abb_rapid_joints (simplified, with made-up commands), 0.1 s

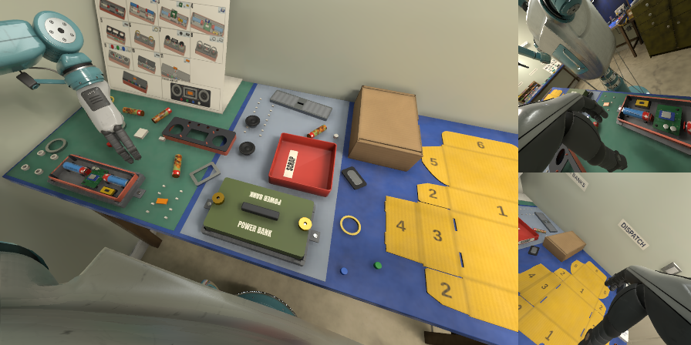R joints -8 75 76 125 94 -112 22, 314 -453 313, 0 0 -100, 100 0 0, 96, tips 15 -12 123, 21 106 124, 4 106 125. L joints 110 78 -113 90 126 -92 -112, 373 427 77, -2 2 -100, 51 86 1, 71, tips 15 -5 126, 23 -90 126, 6 -92 126. Torso joints 251. Base. Head 18 57. Camera 157 22 470, 52 17 -84, 31 -95 0
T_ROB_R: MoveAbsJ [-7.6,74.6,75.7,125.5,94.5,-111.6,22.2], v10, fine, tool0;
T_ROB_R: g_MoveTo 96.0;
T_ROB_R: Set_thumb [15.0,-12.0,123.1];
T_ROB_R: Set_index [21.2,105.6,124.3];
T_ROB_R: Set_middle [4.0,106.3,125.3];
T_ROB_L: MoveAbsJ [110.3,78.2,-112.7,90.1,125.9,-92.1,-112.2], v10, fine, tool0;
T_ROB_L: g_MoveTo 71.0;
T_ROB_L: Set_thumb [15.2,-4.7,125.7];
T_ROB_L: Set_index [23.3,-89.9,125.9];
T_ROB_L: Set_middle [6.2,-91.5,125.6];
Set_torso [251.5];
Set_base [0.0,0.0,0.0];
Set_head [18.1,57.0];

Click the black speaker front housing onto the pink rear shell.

T_ROB_L: MoveAbsJ [111.3,70.5,-115.3,86.5,126.8,-93.8,-118.2], v400, fine, tool0;
T_ROB_L: g_MoveTo 73.6;
T_ROB_L: Set_thumb [15.2,-4.7,124.7];
T_ROB_L: Set_index [24.3,-89.9,125.9];
T_ROB_L: Set_middle [6.2,-90.5,125.6];
